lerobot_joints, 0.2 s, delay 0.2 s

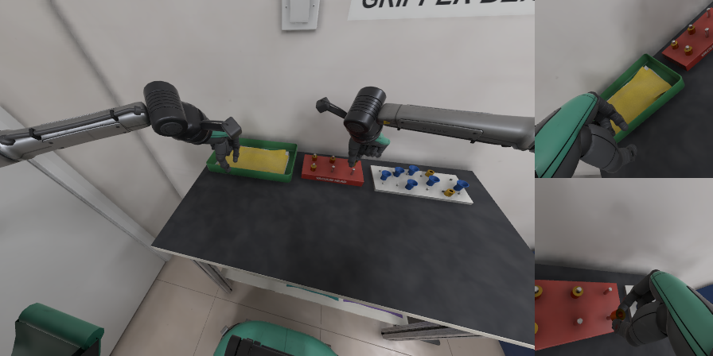R joints 106 29 -101 91 -123 87 -80, 613 -115 86, -1 0 -100, 82 -57 -1, 4, tips 15 33 124, 16 59 125, 7 45 63, -10 43 56, -22 42 51. L joints 101 74 -87 128 63 -68 53, 493 217 129, 0 0 -100, -99 12 0, 12, tips 15 -27 124, 15 -66 126, 6 -43 74, -10 -40 66, -21 -39 60. Torso joints 182. Base. Head 14 35. Camera 173 22 446, 65 20 -73, 24 -97 -5
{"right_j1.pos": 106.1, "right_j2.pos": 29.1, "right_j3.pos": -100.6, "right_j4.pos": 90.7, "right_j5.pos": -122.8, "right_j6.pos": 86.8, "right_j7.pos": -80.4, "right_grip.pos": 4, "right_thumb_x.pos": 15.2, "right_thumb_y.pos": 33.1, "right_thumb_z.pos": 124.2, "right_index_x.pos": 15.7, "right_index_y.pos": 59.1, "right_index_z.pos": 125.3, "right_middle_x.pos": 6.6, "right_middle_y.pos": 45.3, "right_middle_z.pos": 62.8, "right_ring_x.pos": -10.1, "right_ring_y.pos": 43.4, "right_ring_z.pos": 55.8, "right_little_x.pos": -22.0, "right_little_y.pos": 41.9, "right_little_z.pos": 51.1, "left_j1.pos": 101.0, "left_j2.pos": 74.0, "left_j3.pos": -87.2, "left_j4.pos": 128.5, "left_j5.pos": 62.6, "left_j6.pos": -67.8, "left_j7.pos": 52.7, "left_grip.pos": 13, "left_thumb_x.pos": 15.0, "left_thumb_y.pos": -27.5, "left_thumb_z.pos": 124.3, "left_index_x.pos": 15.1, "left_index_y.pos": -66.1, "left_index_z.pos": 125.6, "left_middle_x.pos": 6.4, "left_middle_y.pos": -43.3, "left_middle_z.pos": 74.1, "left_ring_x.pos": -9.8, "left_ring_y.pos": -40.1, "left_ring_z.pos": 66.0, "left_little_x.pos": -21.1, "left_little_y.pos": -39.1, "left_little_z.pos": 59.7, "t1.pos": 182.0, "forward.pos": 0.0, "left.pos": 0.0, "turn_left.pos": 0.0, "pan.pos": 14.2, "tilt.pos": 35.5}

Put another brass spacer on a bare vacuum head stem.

{"right_j1.pos": 105.0, "right_j2.pos": 22.6, "right_j3.pos": -100.2, "right_j4.pos": 85.9, "right_j5.pos": -122.5, "right_j6.pos": 88.0, "right_j7.pos": -78.4, "right_grip.pos": 0, "right_thumb_x.pos": 17.1, "right_thumb_y.pos": 49.7, "right_thumb_z.pos": 118.9, "right_index_x.pos": 18.8, "right_index_y.pos": 43.4, "right_index_z.pos": 119.8, "right_middle_x.pos": 6.6, "right_middle_y.pos": 45.2, "right_middle_z.pos": 62.6, "right_ring_x.pos": -10.3, "right_ring_y.pos": 43.7, "right_ring_z.pos": 55.6, "right_little_x.pos": -21.5, "right_little_y.pos": 41.5, "right_little_z.pos": 51.2, "left_j1.pos": 101.0, "left_j2.pos": 74.0, "left_j3.pos": -87.2, "left_j4.pos": 128.5, "left_j5.pos": 62.6, "left_j6.pos": -67.8, "left_j7.pos": 52.7, "left_grip.pos": 13, "left_thumb_x.pos": 14.9, "left_thumb_y.pos": -27.6, "left_thumb_z.pos": 124.3, "left_index_x.pos": 14.7, "left_index_y.pos": -66.6, "left_index_z.pos": 125.1, "left_middle_x.pos": 6.4, "left_middle_y.pos": -43.4, "left_middle_z.pos": 74.3, "left_ring_x.pos": -9.8, "left_ring_y.pos": -40.0, "left_ring_z.pos": 65.4, "left_little_x.pos": -20.8, "left_little_y.pos": -39.0, "left_little_z.pos": 59.7, "t1.pos": 182.0, "forward.pos": 0.0, "left.pos": -0.1, "turn_left.pos": 0.0, "pan.pos": 14.2, "tilt.pos": 35.5}
